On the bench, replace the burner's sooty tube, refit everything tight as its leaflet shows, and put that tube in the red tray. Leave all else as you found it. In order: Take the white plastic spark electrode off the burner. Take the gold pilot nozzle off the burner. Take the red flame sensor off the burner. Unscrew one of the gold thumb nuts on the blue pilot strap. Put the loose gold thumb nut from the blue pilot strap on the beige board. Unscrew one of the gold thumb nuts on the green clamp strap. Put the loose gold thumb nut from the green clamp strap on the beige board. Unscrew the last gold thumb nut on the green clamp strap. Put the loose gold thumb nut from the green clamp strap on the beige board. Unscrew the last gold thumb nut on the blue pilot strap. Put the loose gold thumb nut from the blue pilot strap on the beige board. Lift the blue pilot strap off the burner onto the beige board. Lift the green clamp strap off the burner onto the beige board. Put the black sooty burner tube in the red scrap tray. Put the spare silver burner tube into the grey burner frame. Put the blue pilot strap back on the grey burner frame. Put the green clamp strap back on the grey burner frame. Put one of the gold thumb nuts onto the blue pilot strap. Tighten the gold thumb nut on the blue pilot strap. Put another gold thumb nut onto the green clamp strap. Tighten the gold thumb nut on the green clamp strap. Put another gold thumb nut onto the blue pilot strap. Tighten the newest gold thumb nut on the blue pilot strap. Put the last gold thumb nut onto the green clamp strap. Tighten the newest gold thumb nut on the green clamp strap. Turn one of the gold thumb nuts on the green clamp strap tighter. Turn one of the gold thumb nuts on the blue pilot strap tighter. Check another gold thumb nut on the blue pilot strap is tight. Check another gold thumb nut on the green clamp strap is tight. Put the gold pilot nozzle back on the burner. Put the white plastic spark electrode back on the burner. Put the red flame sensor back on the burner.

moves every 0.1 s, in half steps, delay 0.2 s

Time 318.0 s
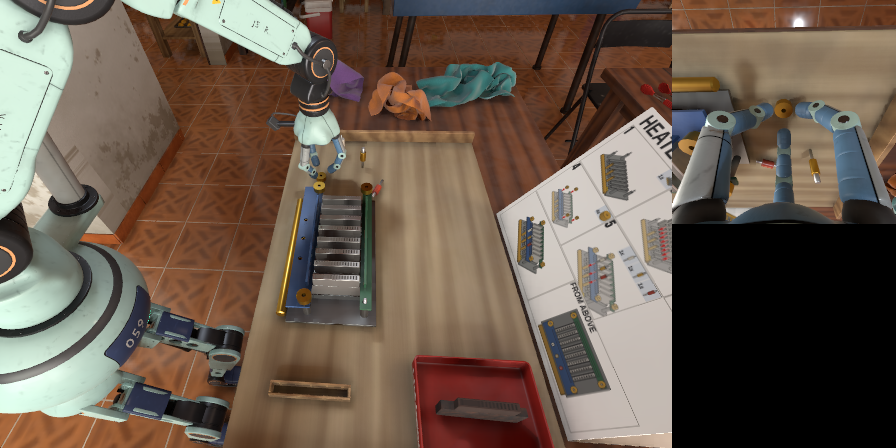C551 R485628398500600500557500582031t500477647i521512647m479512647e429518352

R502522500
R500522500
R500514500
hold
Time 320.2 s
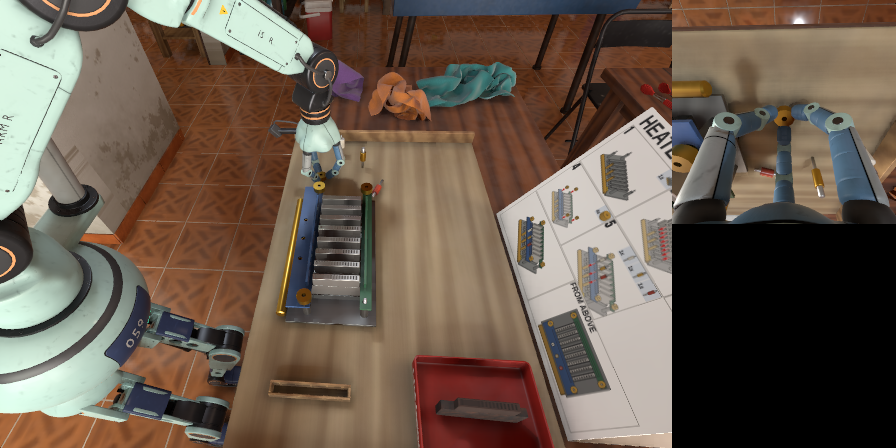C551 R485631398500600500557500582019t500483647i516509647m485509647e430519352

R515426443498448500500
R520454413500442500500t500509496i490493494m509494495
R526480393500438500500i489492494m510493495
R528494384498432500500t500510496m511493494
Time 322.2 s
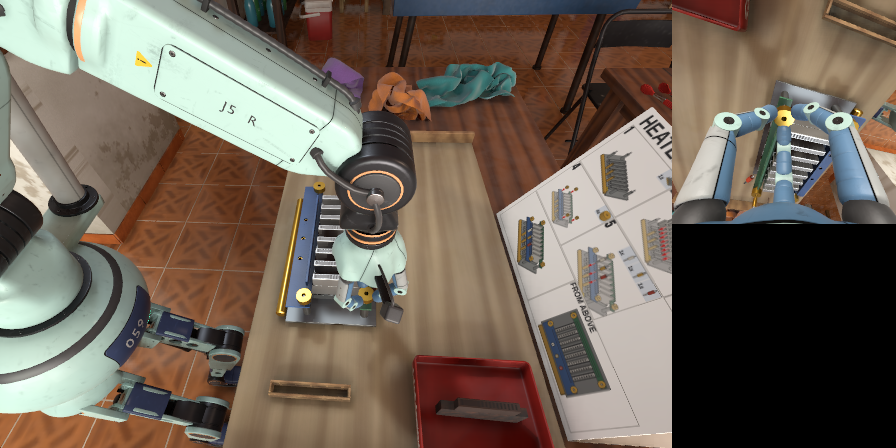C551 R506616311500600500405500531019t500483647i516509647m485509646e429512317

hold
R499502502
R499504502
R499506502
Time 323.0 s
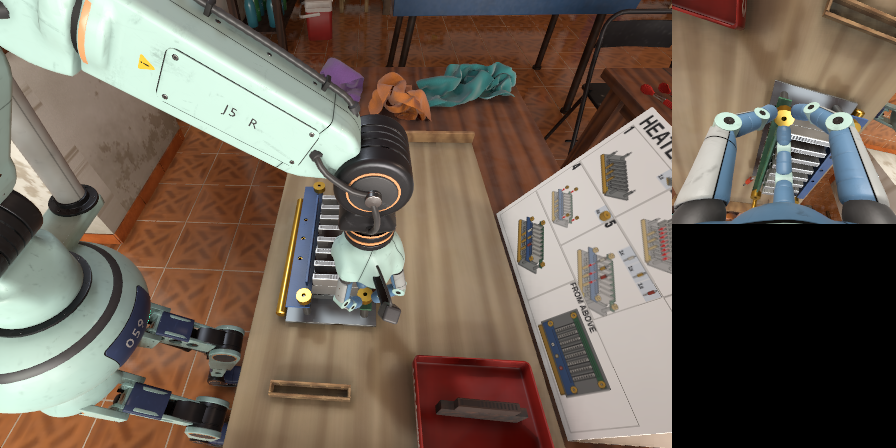C551 R505617312500600500405500531019t500483647i516509647m485509647e430512317

hold
hold
R500500500500546500500
R500500500500592500500
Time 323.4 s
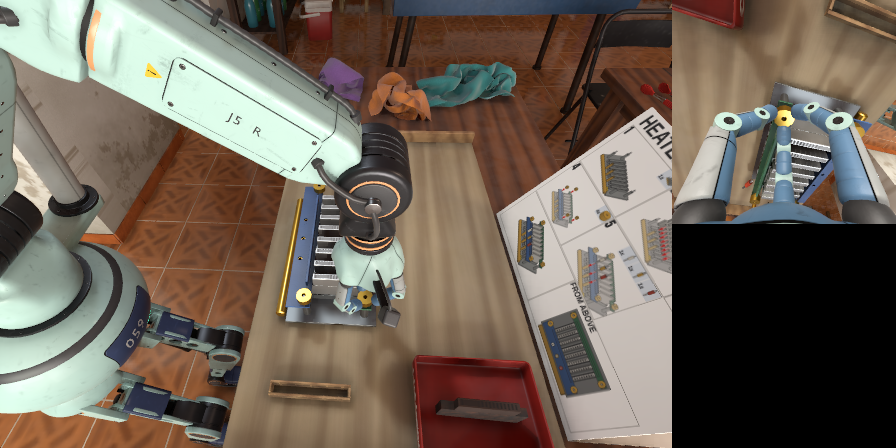C551 R505619312500600500405500531019t500483647i516509647m485509647e430512317

R500500500500608500500
R500500498500610500500t500510496i491493496m508493496
R500500498502610500500t500511495i490493495m509492495
R500500498502608500500i489493494m510492494
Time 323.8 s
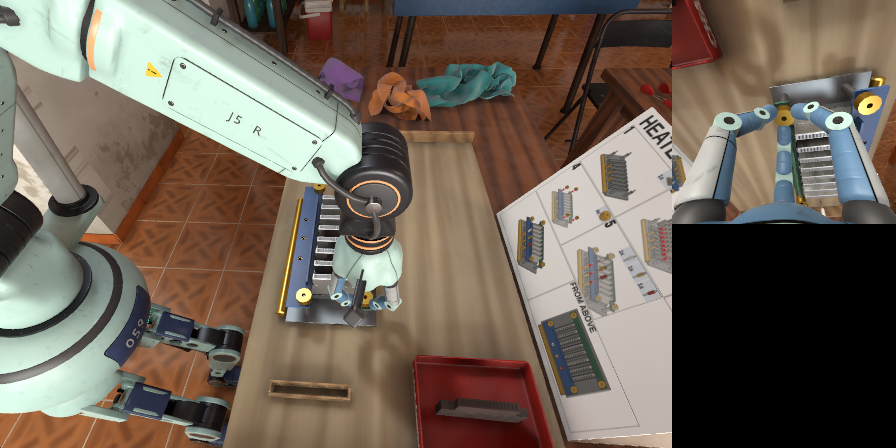C551 R506619312500600500435500576019t500483647i517508647m485509647e430512317

R500500498500610500500
R500500498500610500500
R500500498500610500500
R498500499502608500500
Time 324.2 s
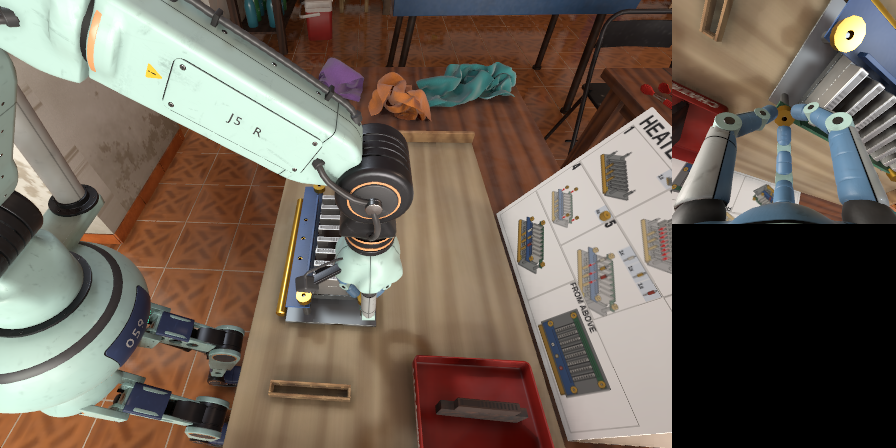C551 R506619312500600500512500599019t500483647i516509647m485509646e431512317

R498500500502608500500
R498500500500610500500
R498500500500610500500
R498500499502610500500
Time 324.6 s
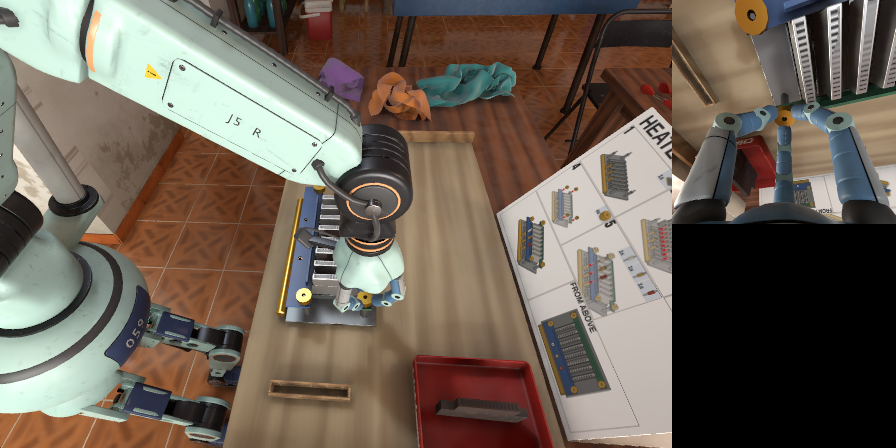C551 R505619311500600500582500557019t500483647i516509647m485509646e430512317

R498500499502610500500
R498500500500610500500
R498500500500610500500m508491495
R498500500500610500500
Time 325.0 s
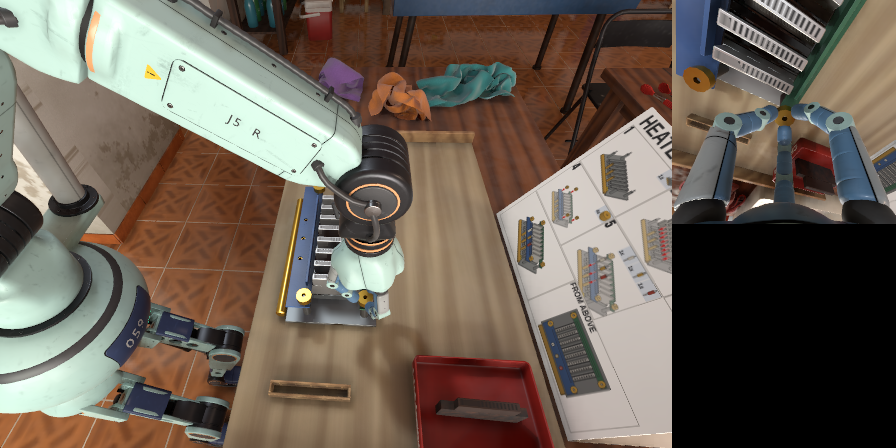C551 R505619311500600500598500478019t500483647i517509647m486509646e430512317

R498500500500610500500
R499500502500610500500
R500500502500608498500
R500500500500608498500
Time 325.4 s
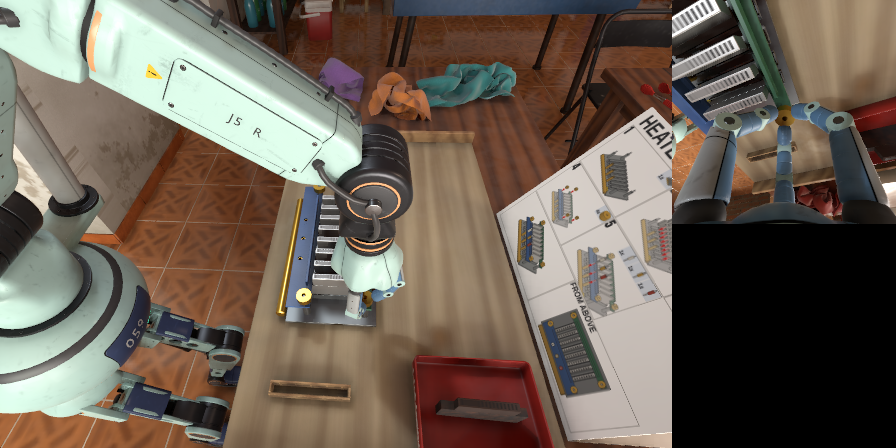C551 R505619311500600500540500408019t500483647i517508647m486509646e431512317

R500500500502610500500
R500500500502610500500
R500500500500610500500
R500498502500610500500
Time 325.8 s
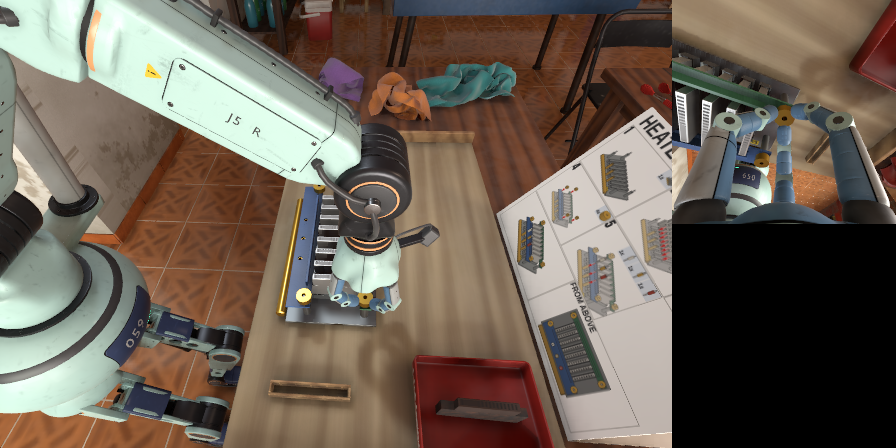C551 R505619312500600500469500405019t500483647i517508647m486509646e430512317

R500500502500610500500
R500500500500602500500
R500498500500564500500
hold
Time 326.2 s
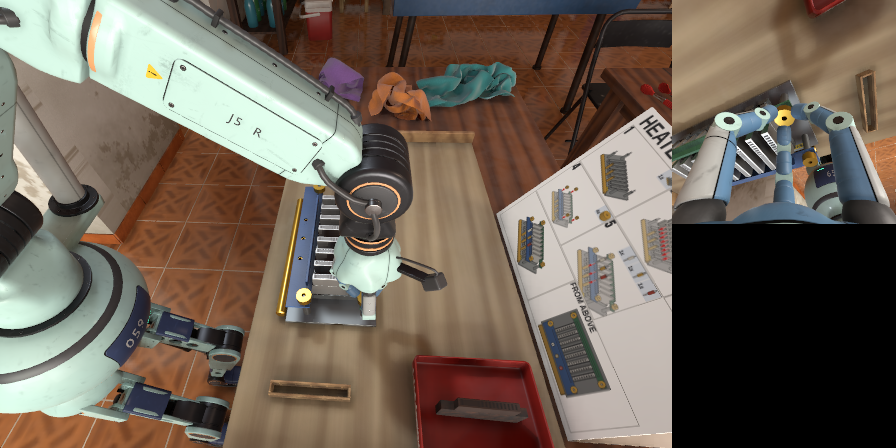C551 R505619312500600500409500459019t500483647i517508647m485508646e431512317

R500500500500504500500t501509496i490495496m506492496
Rt501510495i489494495m508491495
Rt501509496i490495496m507492496
Rt500506498i494497498m504495498
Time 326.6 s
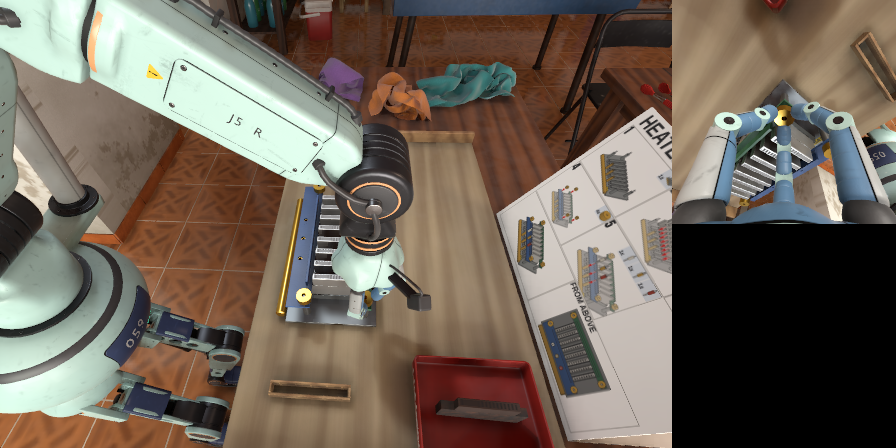C551 R505619312500600500401500486019t500483647i517508647m485508646e431513317

R500494500t500502499i498499499m501499499
R500490498500492500500t500499500i501500500m499501500
R500490498500452500500t500497500i503501500m498502500
R500492500498412500500i504502500m497502500
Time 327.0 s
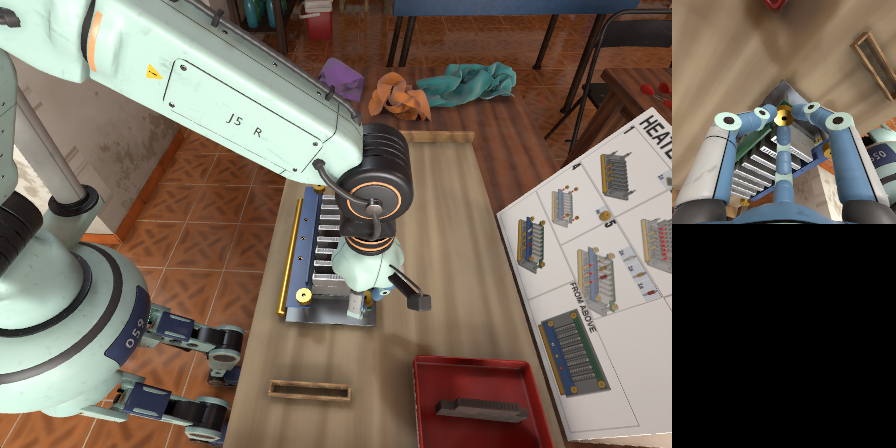C551 R505619312500600500401500486020t500482647i517509647m485508647e430512317

R500496500498394500500t500497500i502501500
R500500500500388500500i500501500
R500500500500388500500
R500500500500388500500
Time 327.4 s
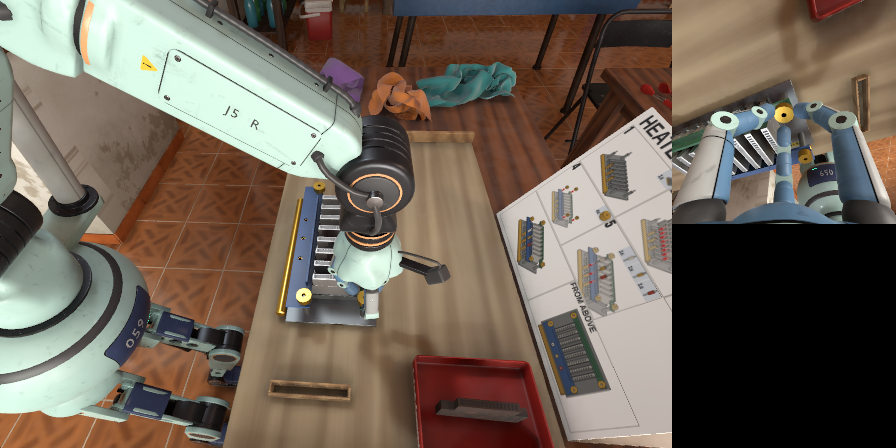C551 R505617312500600500423500436026t500479647i519510647m482510646e430512317

R500500500500390500500
R500500500500390500500
R500500500500388500500
R500500500500388502500
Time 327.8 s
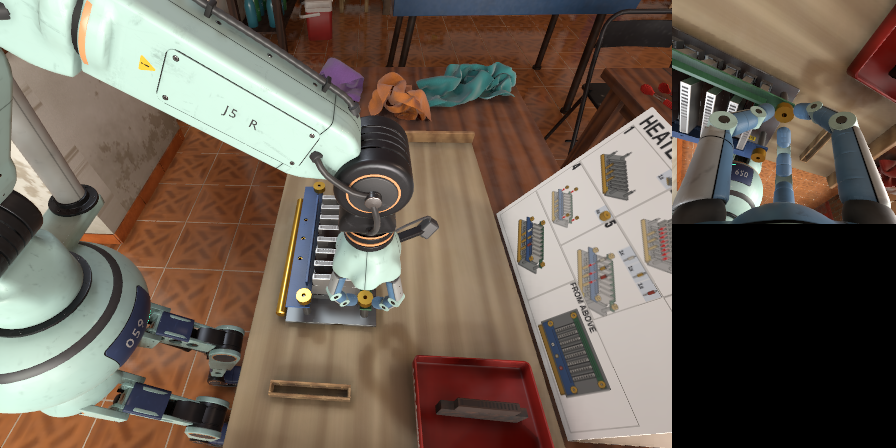C551 R505617312500600500497500400027t500479647i519511647m482510646e430512317

R500500500499390502500
R500500500498388500500
R500500500500390500500
R500500500500388500500
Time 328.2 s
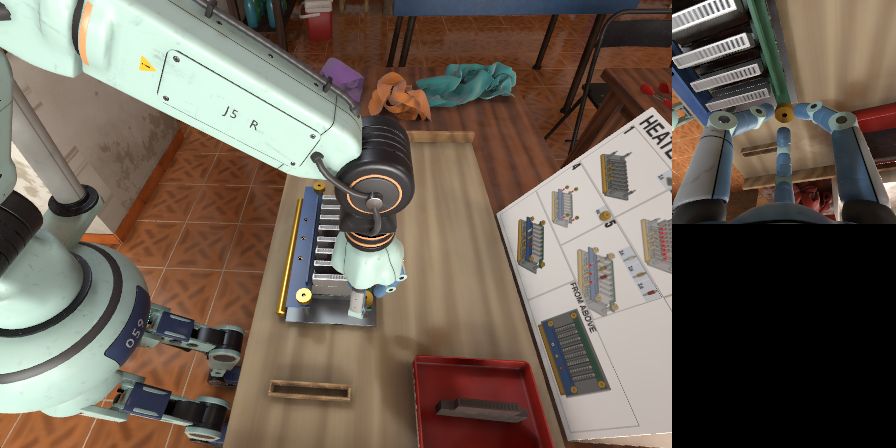C551 R505617312500600500580500440027t500479647i519511647m482510646e430512317

R500502500500388500500
R500500500500390500500
R500500500499390502500
R500500500498390500500
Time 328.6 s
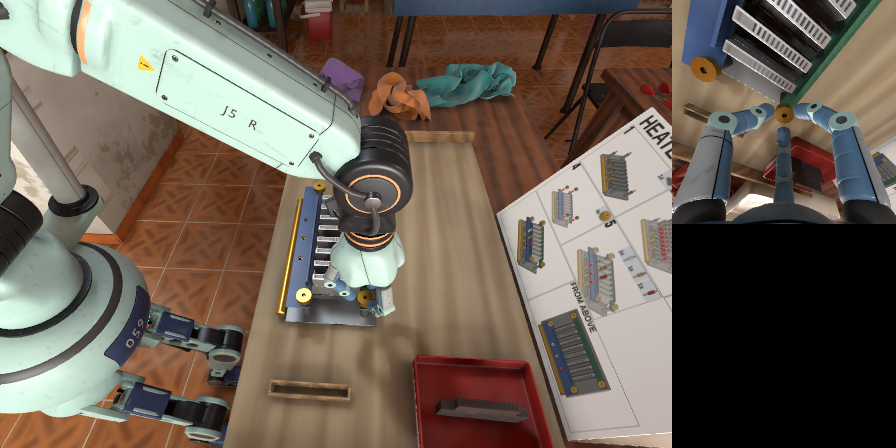C551 R505617312500600500598500521027t500479647i519511647m482510646e430512317

R500500500500388500500
R500500500500388500500
R500500500500390500500
R500500500498390500500
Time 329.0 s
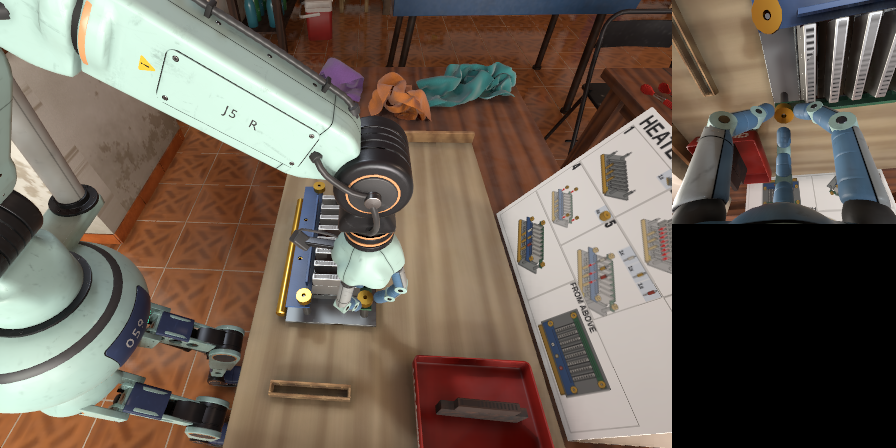C551 R505617312500600500559500581027t500479647i519511647m482510646e430512317

R500504500498390500500
R500508500500396500500
R500508500500436500500
R500506500500478500500
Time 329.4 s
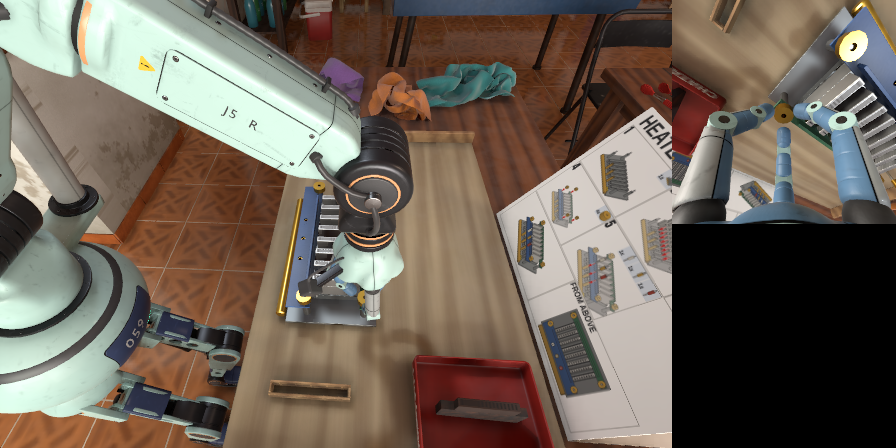C551 R505617312500600500479500598027t500479647i519511647m482510646e430512317

hold
hold
hold
R500500500500502500500t500506500i495497500m504498500
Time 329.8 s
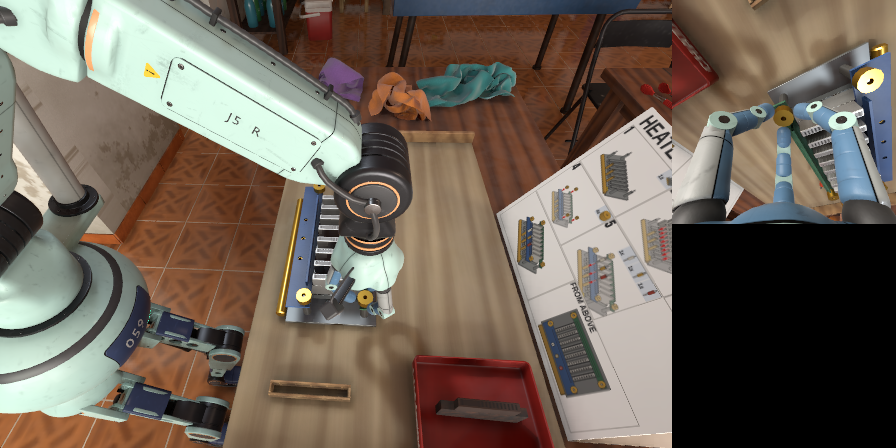C551 R505619312500600500452500588027t500479647i519511647m482510646e430512317

R500500500500506500500
R500500500500508500500t500506500i495497500m504498500
R500502500500510500500t500503499i498499499m501500500
R500502500500520500500t500506497i494497497m505497497
R500502500500538500500t500509495i490494494m509494495
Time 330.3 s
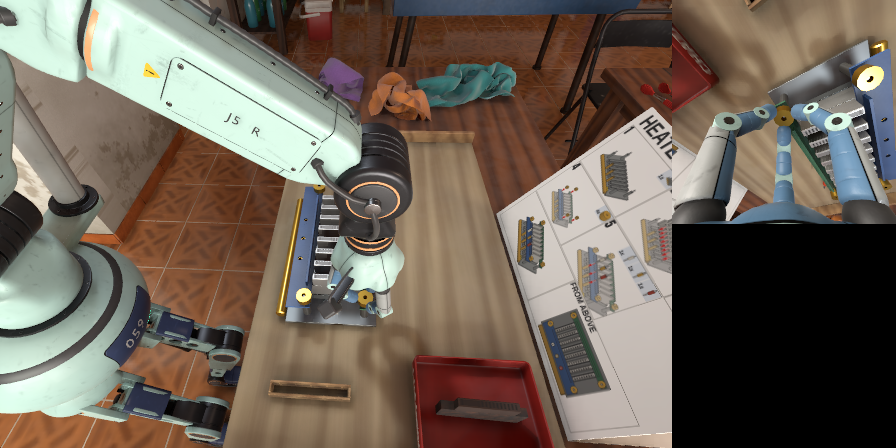C551 R505619311500600500455500589021t500482648i516509648m484509647e430512317

R500502502500570500500t500510495i487494493m511492494
R500500502500600500500
R500500500500612500500i488495494
R500500500500614500500
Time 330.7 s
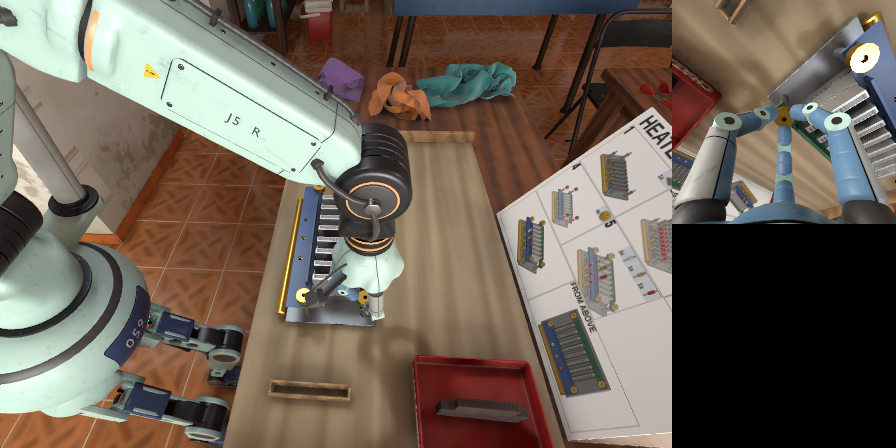C551 R505619311500600500485500599018t500483647i515508646m485510646e430512317

R500500500502614500500
R502502500502614500500
R502500500500614500500
R500500500500614500500
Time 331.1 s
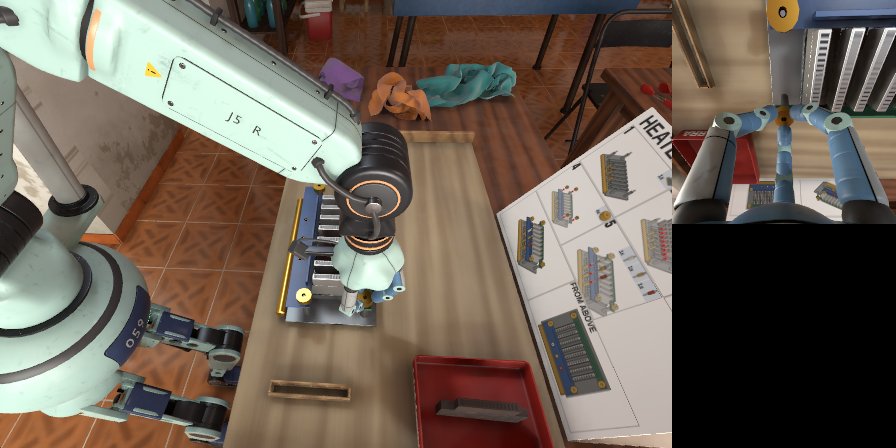C551 R505619312500600500565500576018t500483647i515508646m485509646e430512317

R500502500500616500500
R500500498500614500500
R500500498500614498500i487496494m509492494
R500502498501616498500
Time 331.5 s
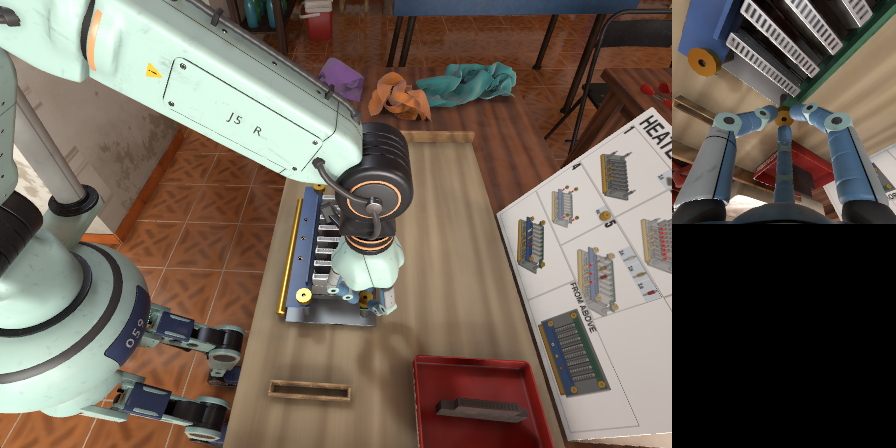C551 R505619312500600500600500498018t500483647i515508646m485509646e431512317

R500500498502614500500
R500500498500614500500
R500502498500614500500
R500500498500614500500
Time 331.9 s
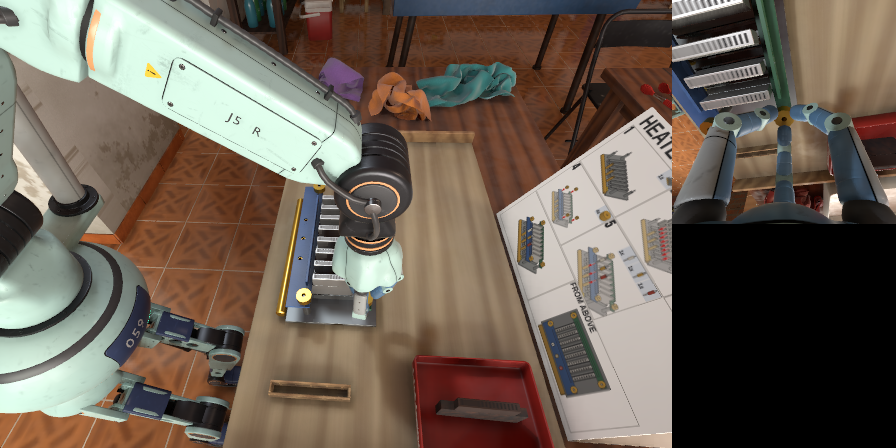C551 R505619312500600500564500423018t500483647i515508646m485509646e431512317

R498500499500614500500
R498502499500614500500
R498502499500616500500
R498500500500616500500
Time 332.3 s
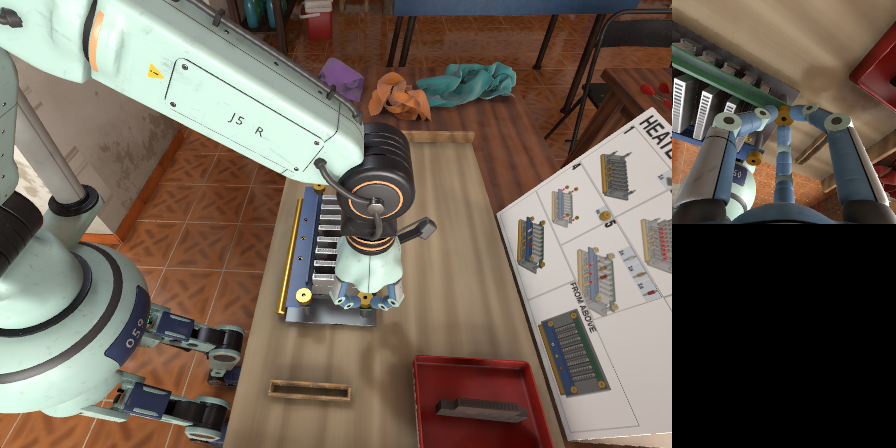C551 R506619312500600500482500402018t500483647i515508646m485509645e431513317

R498502500500614500500
R498502500500606498500
R498500500500566500500
R498500500500524500500
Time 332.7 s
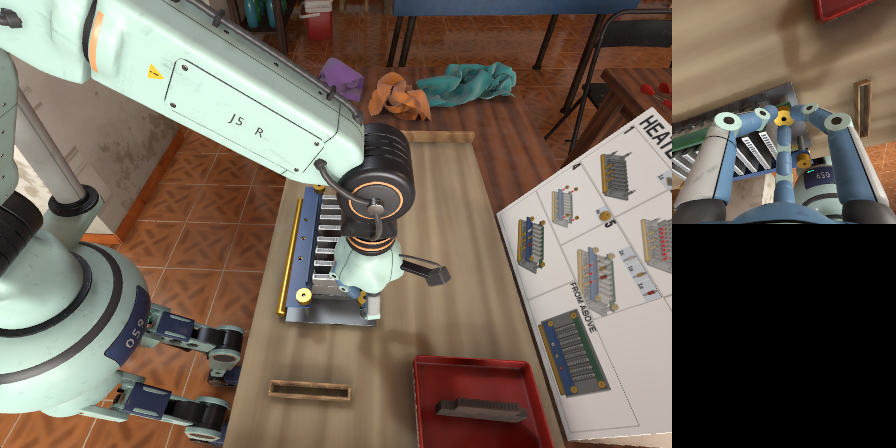C551 R506619311500600500409500459018t500483647i515508646m485509645e431512317

Ri487497494m508492496
hold
Rt500507497i490497496m507494497
R499496502t500502499i497499499m503498499
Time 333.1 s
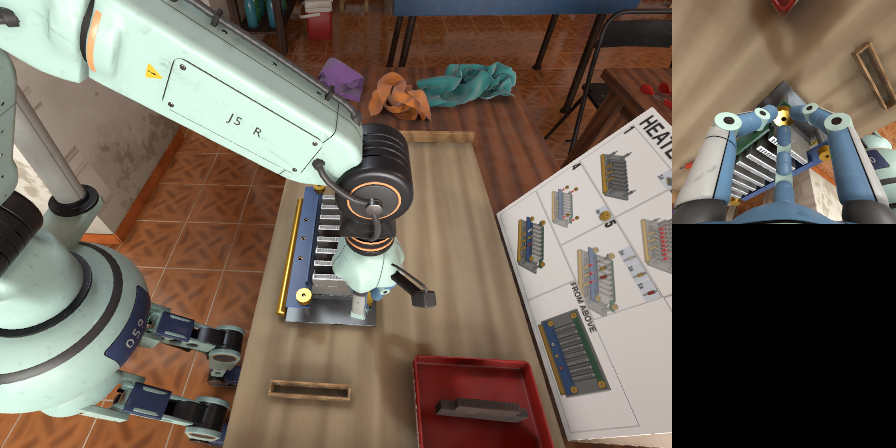C551 R505619311500600500402500478018t500483647i514508646m485508645e430512317

R499492502500492500500t500499500i501500500m500501500
R500490500500454500500t500497500i503501500m498502500
R500492500500412500500
R500496500500394500500t500497500i504502500
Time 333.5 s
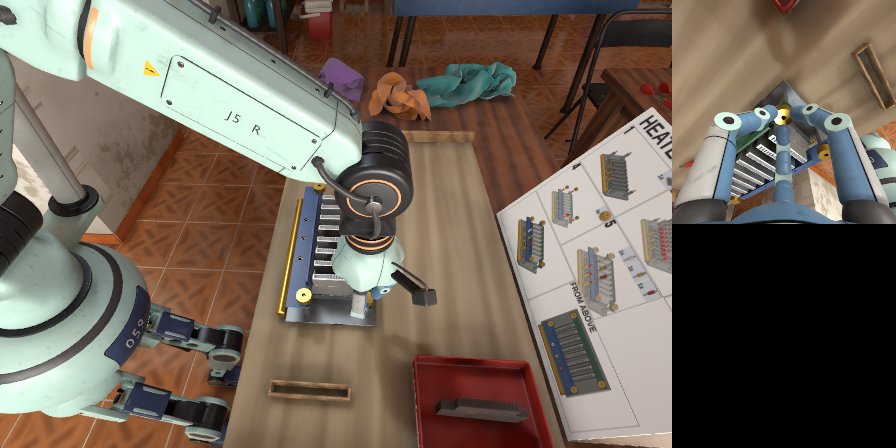C551 R505618312500600500403500476017t500483646i514508646m485507646e430512317

R500500500500392500500t500498500
R500500500498392500500m499501500
R500500500498390500500
R500500500500390502500m499501501
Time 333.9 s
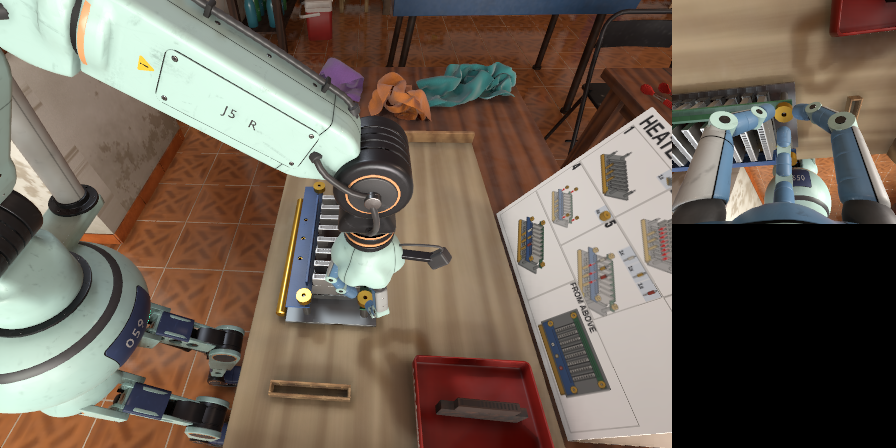C551 R505617312500600500444500417024t500479647i518510646m483510646e430512317

R500500500500392502500
R502500500500392500500
R500500500500392500500
R500500500500390500500
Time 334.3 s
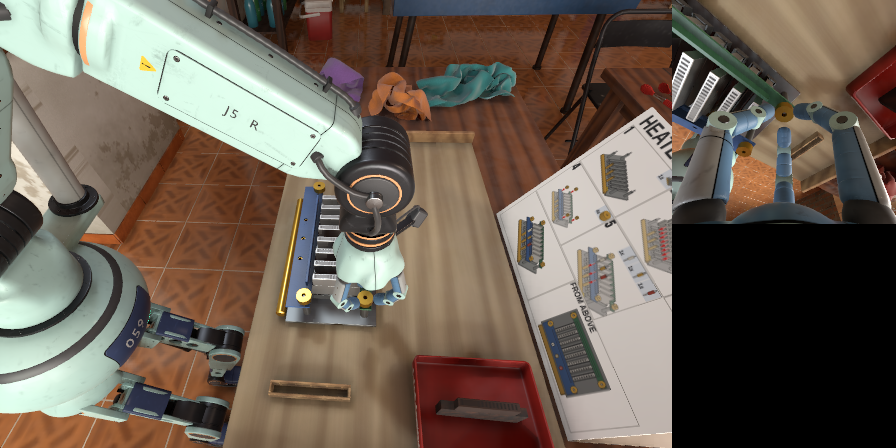C551 R505617312500600500533500406027t500479647i519510646m482511647e430512317

R500502500500392500500
R500504500498392500500
R500508500498400500500
R500508500500436500500
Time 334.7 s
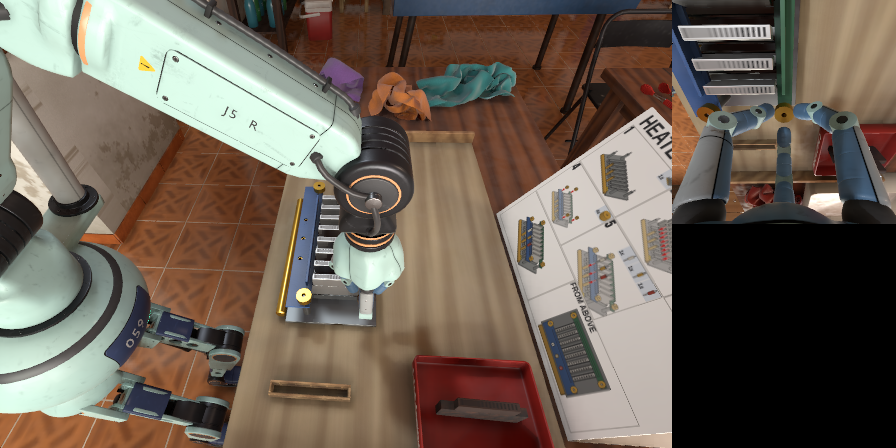C551 R505617312500600500592500461027t500479647i519510646m481511647e430512317

R500508500
hold
hold
hold
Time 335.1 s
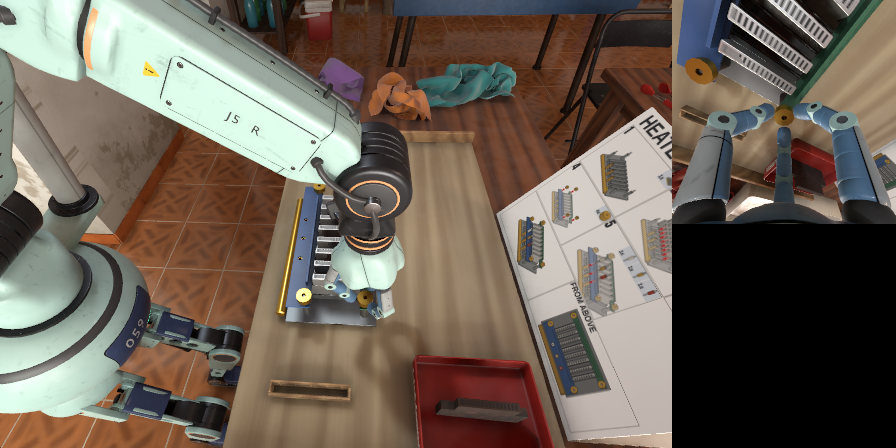C551 R505619312500600500600500498027t500479647i519510646m481511647e430512317

R500500500500502500500t500505500i496498501m505497500
R500500500500506500500
R500502500500508500500t500505500i496498500m505497500
R500502500500510500500t500501500m503498499
R500502500500522500500t500505497i494497496m507496496
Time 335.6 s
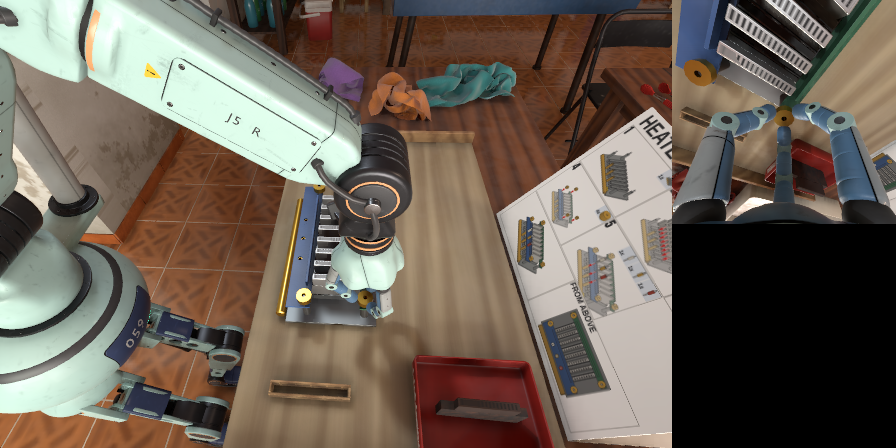C551 R505619312500600500600500495021t500482647i517509648m484510648e430512317

R500502500500538500500t500508496i489494494m511493494
R500502500500564500500t500509495i488494493m512492493
R500500500500588500500t500509496i488494495m511492494
R500500500500600500500
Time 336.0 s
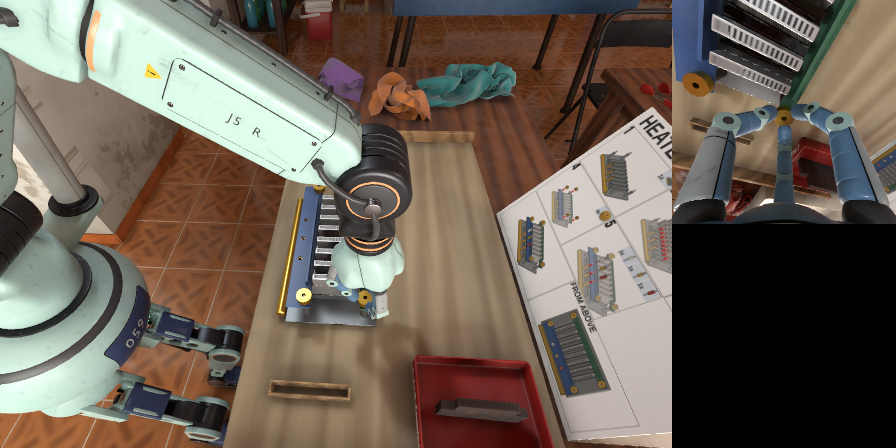C551 R505619311500600500596500473019t500483646i516508646m486510647e430512317

R500500500502602500500i489495495
R500502500502602500500m510491494
R500502500500602500500
R500500500500600500500
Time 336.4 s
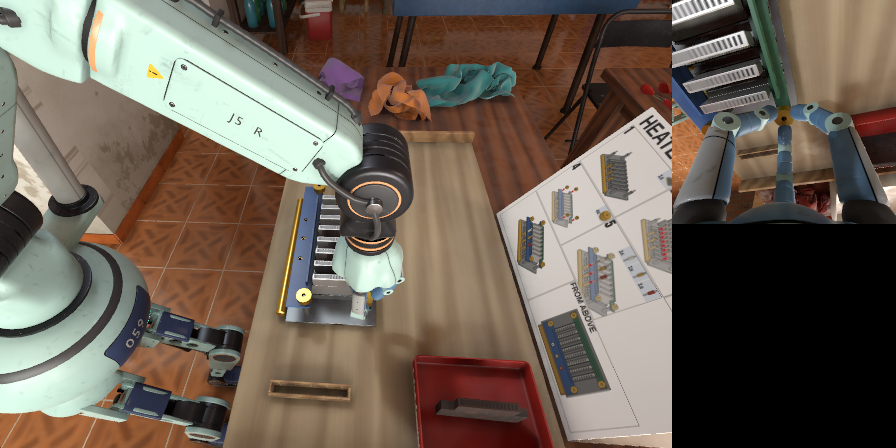C551 R505619311500600500552500415018t500483646i515508647m486509647e431513317

R500500500500600500500
R500502500500600500500
R500502500500600498500
R500500500500600498500
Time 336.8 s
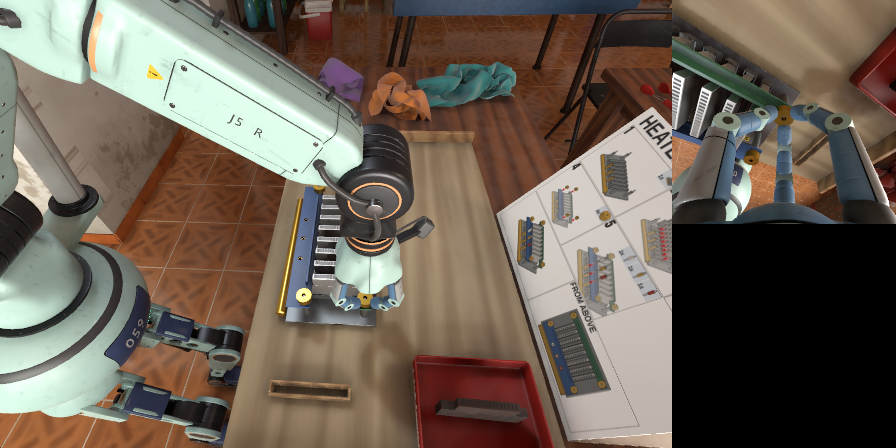C551 R505619311500600500487500401018t500483646i515508646m485509647e431513317

R500500500500600500500
R500502500500600500500
R500502500500594500500
R500500500500560500500
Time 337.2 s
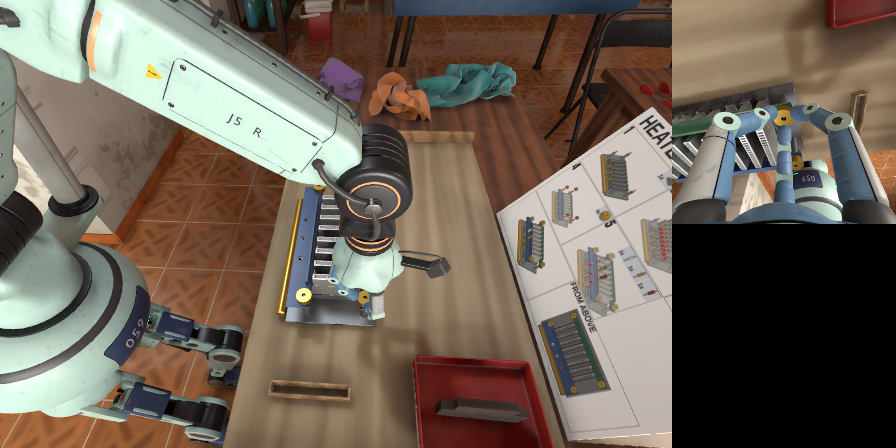C551 R505619312500600500417500445018t500483646i515509646m485509647e431513317

R500500500500520500500
hold
hold
R500496500t500504498i495497497m505496497
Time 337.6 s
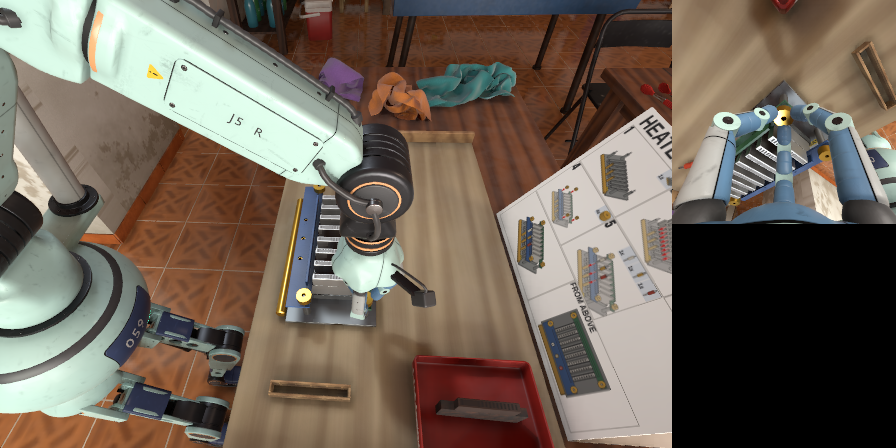C551 R505619312500600500402500478018t500483646i515509646m485509647e431513317

R500490500500492500500t500501500i499500500m501500500
R500488500500454500500t500498500i502501500m498501500
R500492500500412500500t500495501i505502501m496503501
R502496500500394500500m495503501
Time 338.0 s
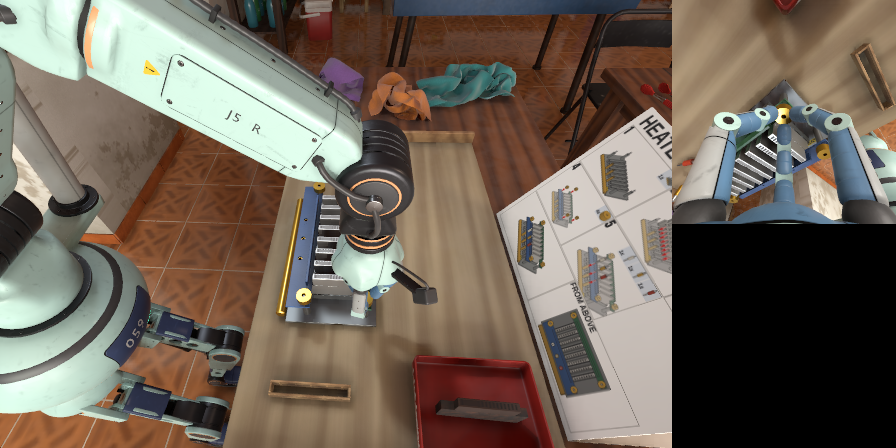C551 R505618312500600500404500471015t500484646i513508646m487508646e430512317

R500500500500392500500i503502500
R500500500500392500500i501501500m498500500
R500500500500390500500
R500500500500392500500
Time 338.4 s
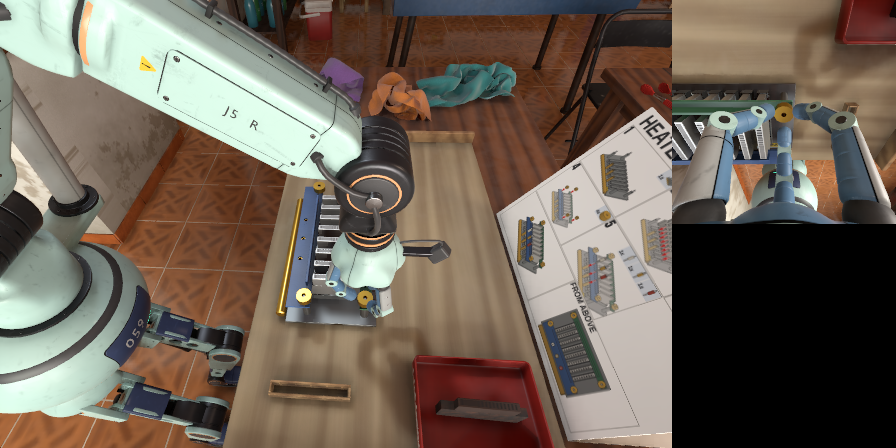C551 R505617312500600500453500412026t500479647i518510646m482511647e430512317

R500500500500392500500
R500500500498392500500
R500500500498392500500
R500500500500390502500
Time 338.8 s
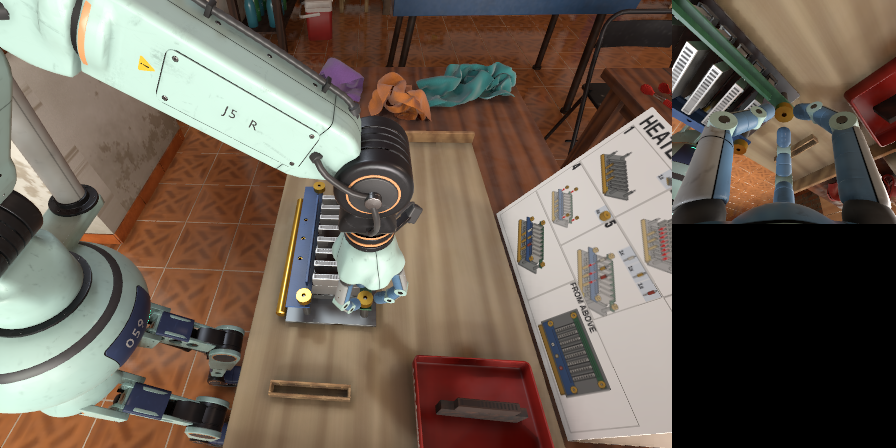C551 R505617312500600500533500405026t500479647i518510646m481510647e430512317

R500502500500390502500
R500504500500390500500
R500508500500400500500
R500508500500436500500
